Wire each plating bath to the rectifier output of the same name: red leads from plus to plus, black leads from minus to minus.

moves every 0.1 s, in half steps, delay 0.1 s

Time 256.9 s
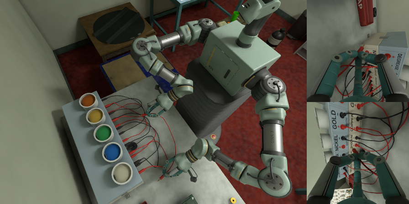C561 R499706346426558467564576488002t500492645i509503646m491503646e491649406 L520729273427556462467422447002t500508645i509496646m491496646e609659258

R483484468489456509500 L417532547
R486488478491464507500 L427528545
R488492485493472505500 L440522538
R493494491496482504500 L463514526
L480506516
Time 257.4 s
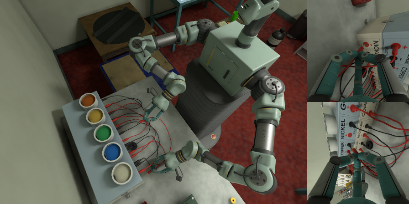C561 R496703338434553446563578500002t500492645i509503646m491503646e487657418 L505735280421554471463420452002t500508645i509496646m491496646e599663262

hold
hold
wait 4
R502496504 L502496504
hold
hold
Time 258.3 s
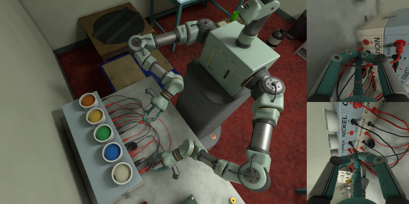C561 R495703337436552443562578502002t500492645i509503646m491503646e486657420 L503736281421554471463421452002t500508645i509496646m491496646e595664263

hold
R502498504 L490498497502500500500
L481498492
L475498489502502498500
L479498492
L485498494
L488496495500500500500
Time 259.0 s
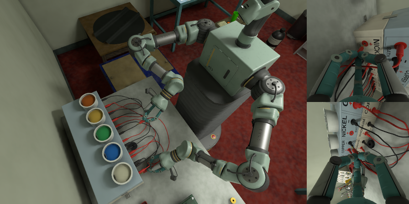C561 R495703338436552443562578502002t500492645i509503646m491503646e486657421 L500737280421555473462421451002t500508645i509496646m491496646e594664263

hold
hold
hold
hold
L500498502495496510500t500498499
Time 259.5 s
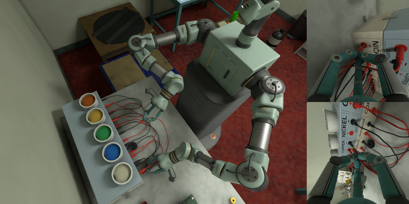C561 R495703338436552443562578502002t500492645i509503646m491503646e486657421 L498737279421555473462421451002t500508645i509496646m491496646e593663264

L500500502490494517500i495502497m506502497
L496500500490494517500
L494500497
L488496495
L486496495
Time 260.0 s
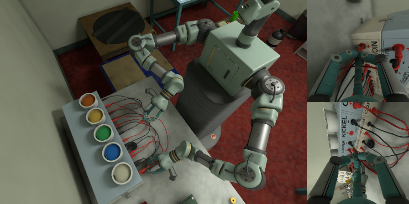C561 R496703338436552443562579502002t500492645i509503646m491503646e486657421 L498737279418548468469417454002t500508645i509496646m491496646e594668264

L485496492
L485496492
L483494490
L479492488
L477492486
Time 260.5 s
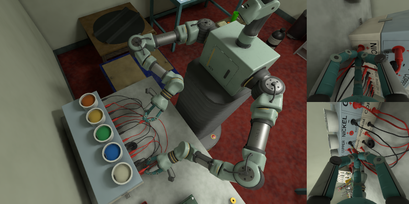C561 R496703338436552443562579502002t500492645i509503646m491503646e486657421 L496737278418548468469417454002t500507645i509496645m491496645e593668265

L477492486
L481492486
L481492486i494503498m505503498
hold
L481494490
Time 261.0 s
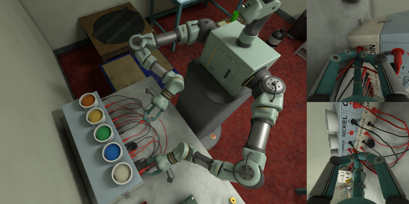C561 R496703338436552443562579502002t500492645i509503646m491503646e486657421 L495736277418548469469417453003t500507644i509494646m491494645e592668265

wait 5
L490496495
L498498502e494502503
L504500504t500502501i497503499m502503499
L505500507t500507502i502499500m497499500
L505498507t500511502i506496501m494497501
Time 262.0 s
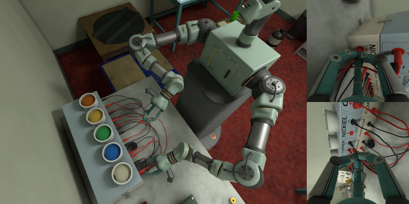C561 R495703338436552443562578502002t500492645i509503646m491503646e486657421 L495736277418548468469417453003t500507645i509495646m491495645e592668265

L507498507i506496501m493496502
L509496507i506496501m493496502
L509494507i502498500m495497501
Lm496497501
L504494504i499500500
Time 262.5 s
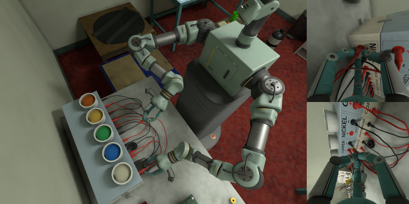C561 R495703338436552443562578502002t500492645i509503646m491503646e486657421 L496736278418547468470417454020t500518647i516491646m484491647e592668265

hold
L502496502m500499500
hold
Lm501500500
R502494502502500502500 L506494505
R498486498513500507500 L523480514m501501500
R491476493527500515500 L544462525m501501500
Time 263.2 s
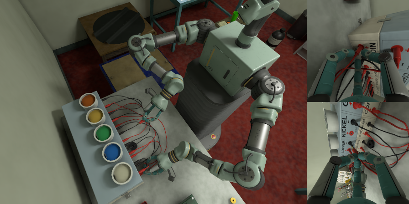C561 R495703338436552443562579502002t500492645i509503646m491503646e486657421 L497736278418547468470417454021t500518647i515491646m483490647e593668265

R482470484538500522500 L570438540
R472472477544500525500 L591422550
R455502469540500522500 L601408557504502498500e559458474
R440536463532502519500 L600398559506502497500e559448474
R432564463521502512500 L581386551510504497500e555434478
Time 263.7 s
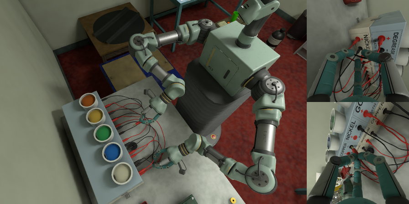C561 R490700334429554455551583521002t500492645i509503646m491503646e488648412 L510724286418548469470417453020t500518647i515491646m484491647e601664261

R431572465 L562382543513504495500
R441566472 L541392527513504495500
R452552477 L529410515513504493500
R469532485 L519442508
R485516492
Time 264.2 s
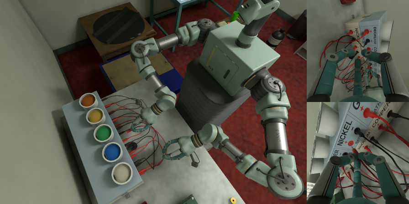C561 R479712327426554460548584526002t500492645i509503646m491503646e490655409 L520706292419553474466422448020t500518647i515491646m484491647e611652257

hold
R500500502
L500496502
hold
R500496502
R492496497500498500500
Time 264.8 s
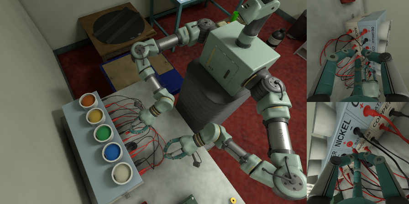C561 R477714327427554459547584526002t500492645i509503646m491503646e490657409 L521703292419554476465423447020t500518647i515491646m484491647e613648257

R483496492500496500500
R479496490
R481498492
R485498494
R488498497
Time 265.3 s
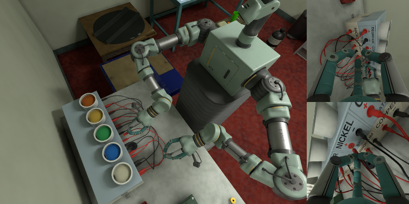C561 R474714325427554458547584527002t500492645i509503646m491503646e490656409 L521703292419554476465423447020t500518647i515491646m484491647e613648257

hold
hold
hold
hold
R500496502495500506500
R498496502493500511500i494498497m506498497
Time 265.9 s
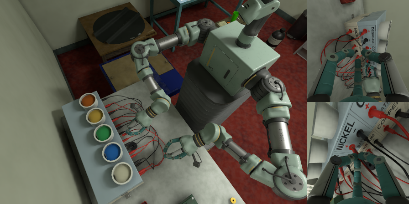C561 R473714324427554458547584527002t500492645i509504646m491503646e490656409 L521703292419554476465423447020t500518647i515491646m484491647e613648257

R496498500493500513500
R492498499
R488498497
R485496494
R483496494
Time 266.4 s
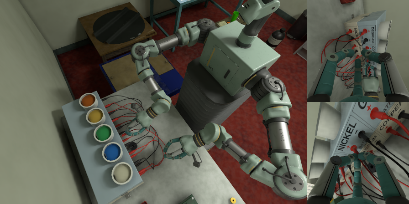C561 R472714324424549456542587525002t500492645i509504646m491504646e490658409 L521703292419554476465423447020t500518647i515491646m484491647e613648257

R483496494t500502499
R481494494
R477492492
R473492491
R471492491
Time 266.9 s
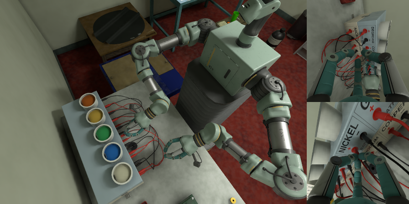C561 R470714323425549456543587525002t500493645i509505646m491505646e490658409 L521703292419554476465423447020t500518647i515491646m484491647e613648257

R473494493
R476492495498502502500
R478494496
hold
hold
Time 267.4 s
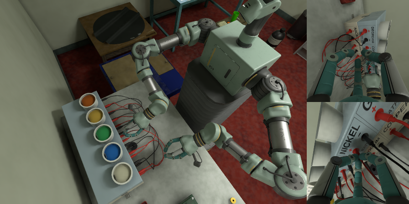C561 R469713322425550456543587525003t500494644i509507646m491507646e490657409 L522703292419554476465423447020t500518647i515491646m484491647e613648257

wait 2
R482496496
R490498499
R500500504
R504500504t500497501i497496499m503496499
R507500507t500492502i503500500m498500500
R507500507t500489502i506503501m494503501
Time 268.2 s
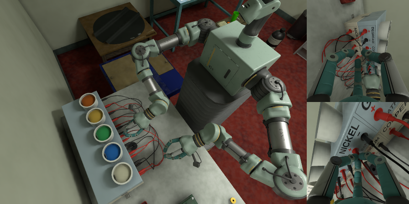C561 R470714322425549456543587524003t500492645i509505646m491505646e490658408 L521703292419554476465423447020t500518647i515491646m484491647e613648257

R507498507i507504501m493504501
R509496507m494504501
R509492507i502501500m497502500
Rm500501500
hold
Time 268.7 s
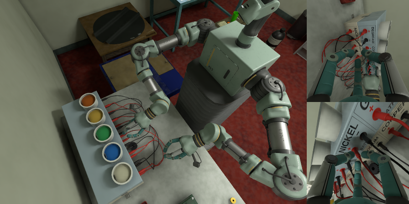C561 R471714323424548456542587524020t500482647i516509646m484509646e490659409 L521703292419554476465423447020t500518647i515491646m484491647e613648257

hold
hold
R525482515m500499500 L500496502498500498500
R547466529 L500496502497502494500
R576446546502500496500e493468511 L498494504493502487500
R588434562505500492500e490454517 L498494504492502483500
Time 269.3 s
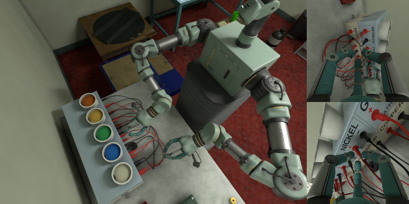C561 R474711325424548456542587524020t500482647i516509646m484509647e490658409 L521703292420555476464423447020t500518647i515491646m484491647e613648257

R571438588507500487500 L493494505488502479500
R540450615510500481500 L491492505487504474500
R504468635512500479500 L489492507487504474500
R476484648512500479500 L487492507487504474500
R458492648512500481500 L489492505486502476500
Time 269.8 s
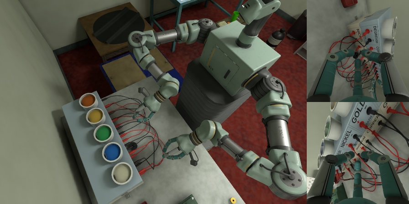C561 R483702342429558459550582529020t500482647i516509646m484509647e486649419 L520703292428564473452426454020t500518647i515491646m484491647e607641259

R450498646510500481500 L489492505488502479500
R447498637510500481500 L492492503488504479500
R449496623510500481500 L494490503488504479500
R457488598510500481500 L496486504490504481500
R468480571510500483500 L498480504490502483500
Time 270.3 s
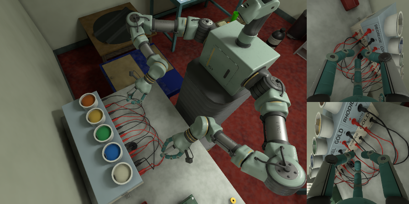C561 R474702368437569463560573534020t500482647i516509646m484509646e484645450 L518702292437571469440430460020t500518647i515491646m484491647e599634262

R481482542507500487500 L500484502493502487500
R492486521
L502494500498500496500
hold
hold
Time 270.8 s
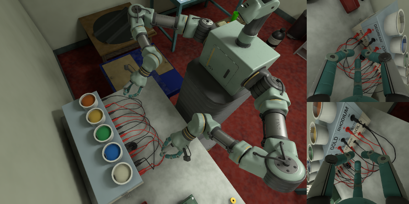C561 R471700375442574466564567537020t500482647i516509646m484509646e486642461 L518700292442574467435433463020t500518647i515491646m484491647e596629264

hold
hold
hold
hold
hold
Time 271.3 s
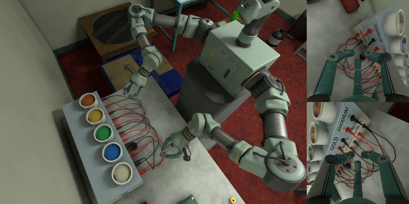C561 R471700375442574466565567537020t500482647i516509646m484509646e486642461 L518700292442574467435433463020t500518647i515491646m484491647e596629264

hold
hold
hold
hold
hold
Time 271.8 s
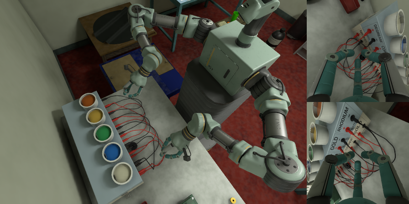C561 R471700375442574466565567537020t500482647i516509646m484509646e486642461 L518700292442574467435433463020t500518647i515491646m484491647e596629264

done
